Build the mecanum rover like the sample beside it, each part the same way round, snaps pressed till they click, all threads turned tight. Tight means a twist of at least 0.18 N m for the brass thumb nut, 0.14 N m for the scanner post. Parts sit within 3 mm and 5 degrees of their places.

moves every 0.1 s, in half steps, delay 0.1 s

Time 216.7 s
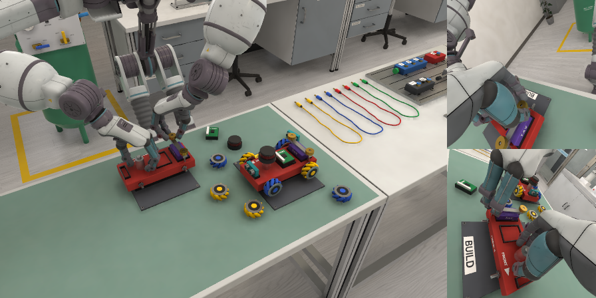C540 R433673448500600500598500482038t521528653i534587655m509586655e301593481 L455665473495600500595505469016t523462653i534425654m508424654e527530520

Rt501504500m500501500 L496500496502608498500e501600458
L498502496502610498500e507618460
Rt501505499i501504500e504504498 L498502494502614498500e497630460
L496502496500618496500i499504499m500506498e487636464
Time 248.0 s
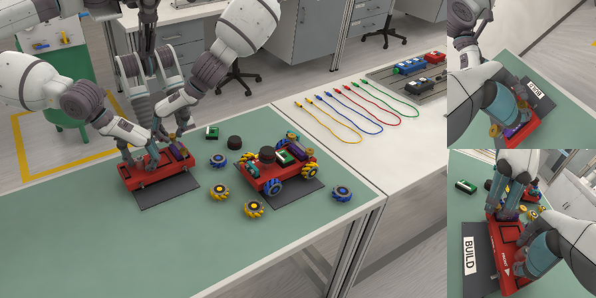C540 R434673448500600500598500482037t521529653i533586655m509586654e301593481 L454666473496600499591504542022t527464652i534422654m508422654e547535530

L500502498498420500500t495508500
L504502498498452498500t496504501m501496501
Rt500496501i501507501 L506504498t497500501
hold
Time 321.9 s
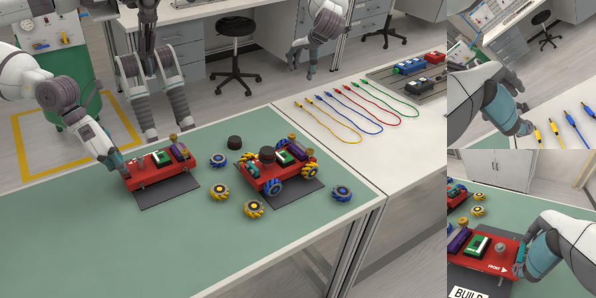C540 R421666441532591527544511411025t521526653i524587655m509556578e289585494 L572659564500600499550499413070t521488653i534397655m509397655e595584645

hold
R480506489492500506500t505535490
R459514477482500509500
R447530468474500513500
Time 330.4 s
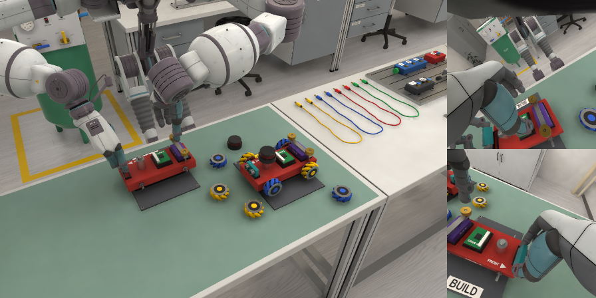C540 R421667442514597519548510413025t521525653i522587654m509556579e293589490 L451654459500600501549500413065t521485653i534399655m509399655e534593512

L481588481
L496580494
L502550500
L502518500
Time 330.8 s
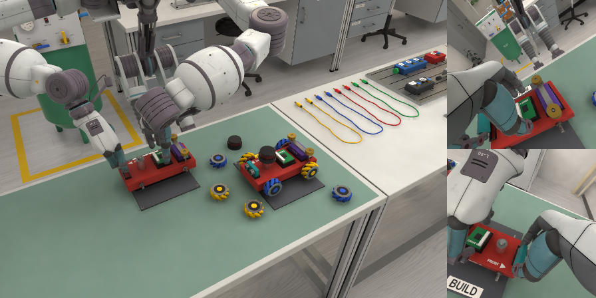C540 R422667442514597519548510413025t521525653i522587654m509556579e293589490 L448671456500600500549500413065t521485653i534399655m509399655e529601511

hold
hold
R504506498500500502500 L500506500500502500500
R508510494498500502500 L500512500
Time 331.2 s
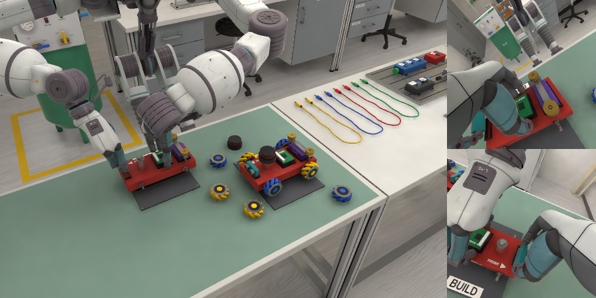C540 R421667442514597519548510413025t521525653i522587654m509556579e293589490 L447671456500600499549499413065t521485653i534399655m509399655e529601511

R506514494498500502500 L500514500
R500514496 L502510500
R498510496 L502512500
R496504494 L502516500m500499500
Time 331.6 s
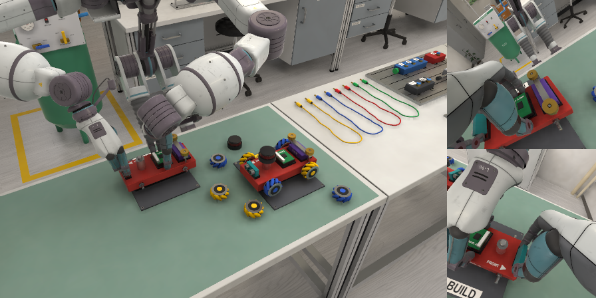C540 R422669442513597518548510413025t521525653i522587654m509556579e294591489 L447673456500600500548500412065t521485653i534399655m509399654e529602511

R500502492498500506500
R506502492494498510500 L502516498
R512502494490498514500 L502516498
R512502498485498518500
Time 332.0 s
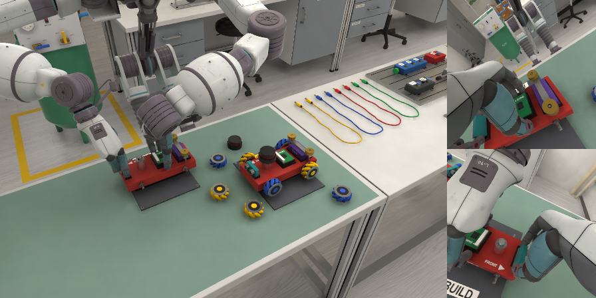C540 R423670440508598515548510413025t521525653i522587654m509556579e296593486 L447673456500600500548500413066t521485653i534399655m509399654e528602511

R508504502482498515500 Lm499499501
R506506506480498511500
R502506506482500503500
R500508506488500498500 Lm500498501
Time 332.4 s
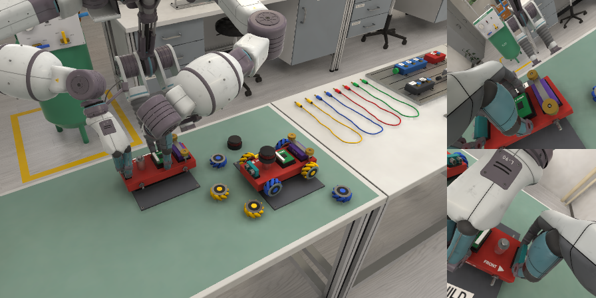C540 R424670441499600502548502413025t521525653i522587654m509556579e299596485 L447673456500600500548500412066t521485653i533399655m509399654e528602511

R498512504494500496500 Lt501500501
R498516502e498494502
hold
hold
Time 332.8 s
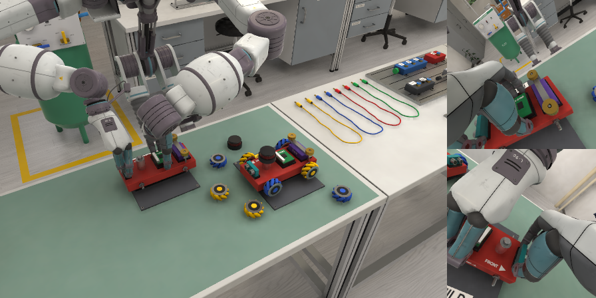C540 R424671441501600497548497413025t521526653i522587654m509556579e298595485 L447673456500600499548499412065t521485654i533399655m509399654e528602511

Rt505535490i506466489
Lt501500500m500497501
hold
R496510498
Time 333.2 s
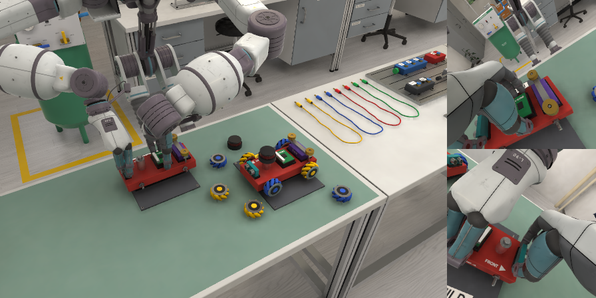C540 R424671441501600497548497412025t522526653i524587655m509556579e298595485 L447673456500600499548499412065t521485654i534399655m509399654e529602511

R496508498
R494508498 Li501500500
R494510498
R494512498
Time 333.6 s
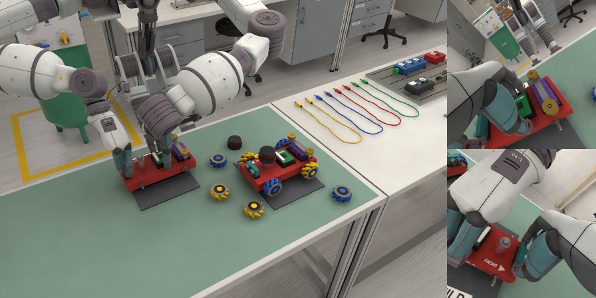C540 R423671441501600497548497412025t522526653i524587655m509556579e297594486 L447673456500600499548499412065t521485654i534399655m509399654e529602511

R496514498
Lm500497502
Lt501501500
hold
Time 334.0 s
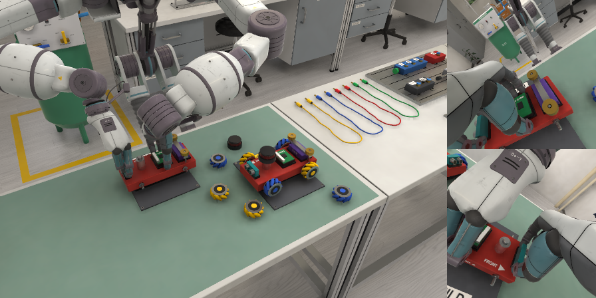C540 R423671441501600497548497413025t522526653i524587655m509556579e297595486 L447673456500600499548500412065t521485654i534399655m509399654e529602511

Lt501500499m500496501
Li499500500
R498508500500500500500
R500502502500498500500
R502502502
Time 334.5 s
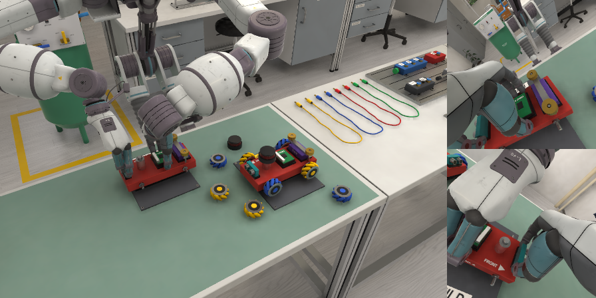C540 R423670441501600497549497413025t522526653i524587655m509556579e297594486 L448673456499600500548500412066t521485652i534399655m509399654e529602511

R504504502 Lm501496502
R504506502502500498500 Lt501500501
R502508502502500496500
R498508500506500492500
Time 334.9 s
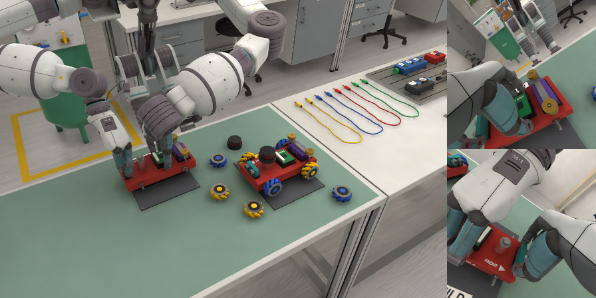C540 R424670441501600497549497413025t521526653i524587655m509556579e297594486 L447673456499600500548500412066t522485653i534399655m509399654e529602511

R494508498508500486500t506534490
R494510498508500484500
R494510498508500488500 Lt500501500
R496510498
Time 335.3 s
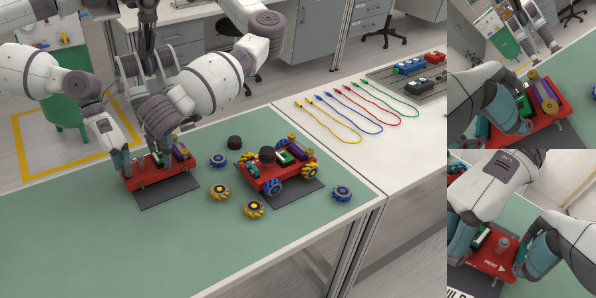C540 R423670441510600501548496413025t522526653i524587655m509556579e294591489 L447673456499600499548500413065t522485653i533399655m509399655e529602511

hold
R500510500502500498500
Lm500495501
hold
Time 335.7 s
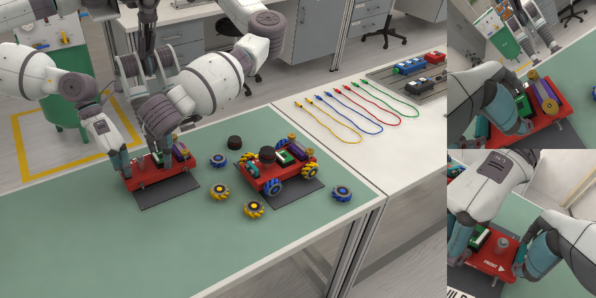C540 R423670441511599503549497413025t522526653i524587655m509556579e294591489 L447673456499600500548500413065t522485653i533399655m509399655e529602511

R500510500500500502500
R504506502496500510500
R508502504491502518500
R510504506491502518500 Li501500500
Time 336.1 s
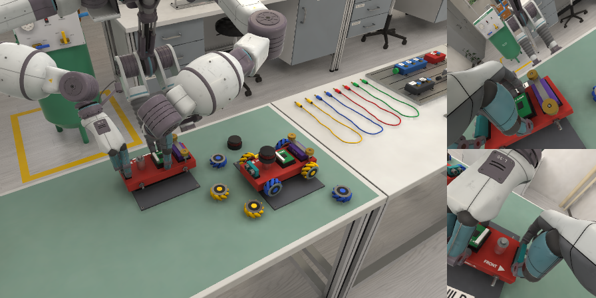C540 R423670441507600500549497413025t523526653i524587655m509556579e296593487 L447673456500600500549500413066t522485653i533399655m509399654e529602511

R512504506494500514500
R510504506498500508500 Lt500501501
R506506504
R504506502502500498500 Lm499495502
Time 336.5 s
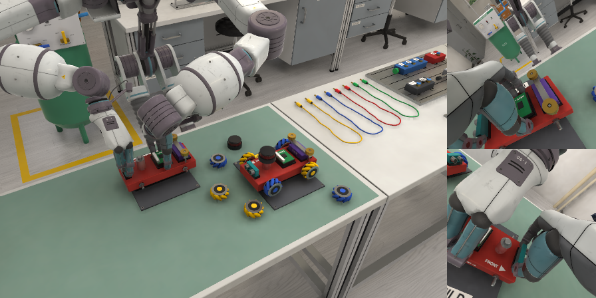C540 R424670442498600496548497412025t522526653i524587655m509556579e299596484 L447673455500600499548500413065t522485653i534399655m509399654e529602511

R504508502502500496500 Lt499502500
R502508502506500492500
R500508500508498488500 Li499500500
R500508500
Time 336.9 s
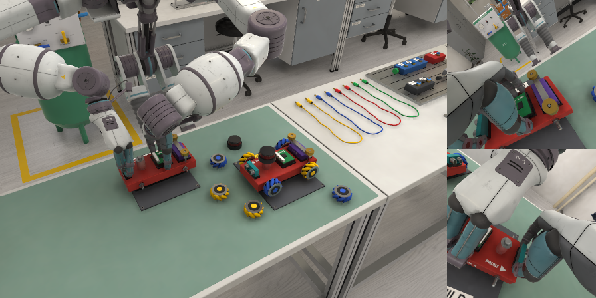C540 R424670441502600497548497412025t521526653i523587655m509556579e297595486 L448673456500600499548500412065t521485654i534399655m509399654e529602511

Lt500503500
R504508502502500498500
Lm500495502
Rt507534490
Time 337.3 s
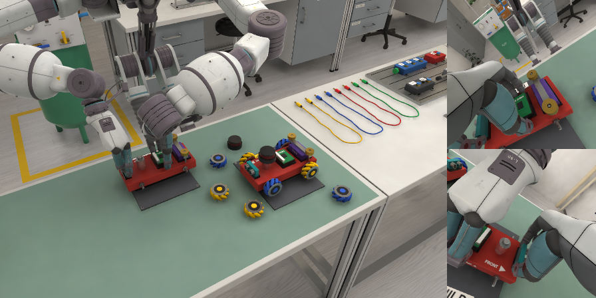C540 R424670441504600498548497412025t521526653i524587655m509556579e297594486 L448673456500600499548500412065t521485653i533399655m509399654e529602511

R504508502500498500500
R502508504498496500500
R502510504
R502512502502498496500
R500512500504500494500
